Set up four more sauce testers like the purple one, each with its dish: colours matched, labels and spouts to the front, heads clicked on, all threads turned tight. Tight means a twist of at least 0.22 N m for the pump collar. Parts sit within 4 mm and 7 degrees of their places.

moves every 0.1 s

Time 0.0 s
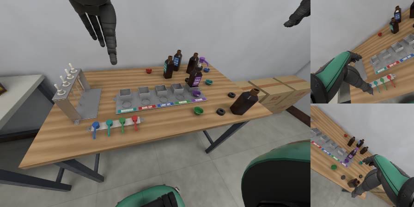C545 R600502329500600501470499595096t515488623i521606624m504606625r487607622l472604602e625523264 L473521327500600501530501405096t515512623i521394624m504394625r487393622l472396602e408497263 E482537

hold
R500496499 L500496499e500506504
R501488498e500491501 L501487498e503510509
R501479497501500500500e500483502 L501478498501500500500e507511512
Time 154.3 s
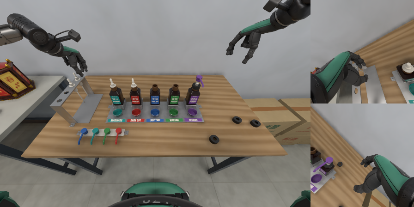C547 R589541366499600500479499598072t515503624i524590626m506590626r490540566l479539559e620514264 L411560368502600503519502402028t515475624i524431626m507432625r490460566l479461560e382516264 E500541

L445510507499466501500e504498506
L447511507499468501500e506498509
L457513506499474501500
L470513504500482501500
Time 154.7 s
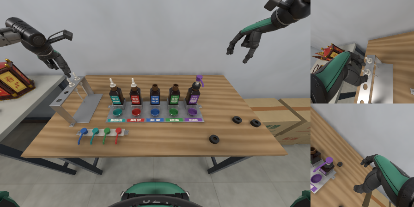C547 R589540365499600501479499598072t515503624i524590626m506590626r490540566l479539559e620514264 L387565371501600502564500423028t515475624i524431626m507432625r490460566l479461560e384515267 E500541

L484510502500490501500
L493505501500495500500
L498501500
hold
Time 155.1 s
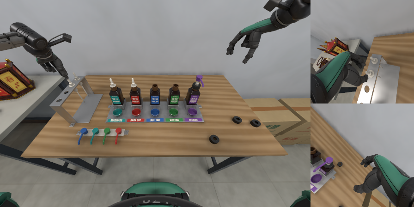C547 R589540365499600500479499598072t515503624i524590626m506590626r490540566l479539559e620514264 L383568372501600502571500430028t515475624i524431626m507432625r490460566l479461560e385516269 E500541

L500500500
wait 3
L501505499500500501500i500502500
L501512499499500501500t500499500m500501500
L501521499i500501500
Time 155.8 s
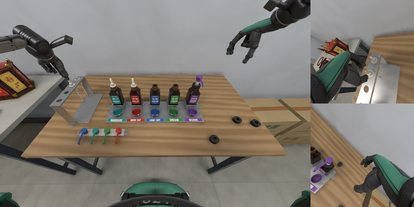C547 R589540365499600500479499598072t515503624i524590626m506590626r490540566l479539559e620514264 L383570372500600501571501430027t515475624i524433626m507432625r490460566l479461560e385516269 E500541

L501525499t500499500
L500523499
L500516499
L500509499
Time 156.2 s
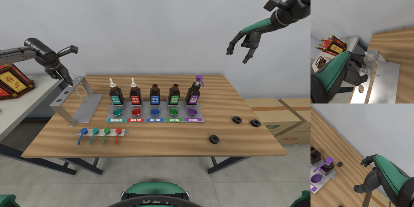C547 R589540365499600500479499598072t515503624i524590626m506590626r490540566l479539559e620514264 L383579371500600501571500430026t515474624i524433626m507433625r490460566l479461560e385519270 E500541

hold
hold
hold
Lt500496500i500507500m500505500
hold
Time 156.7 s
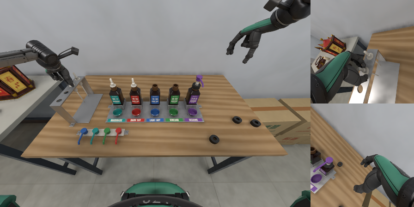C547 R589540365499600500479499598072t515503624i524590626m506590626r490540566l479539559e620514264 L383580371500600501571500430024t515473624i524434626m507434625r490460566l479461560e385519270 E500541

L500500500t500496500i500507499m500505500
Lt500496500i500507499m500505500
Lt500496500i500506500m500505500
Lt500496500i500505500m500505500
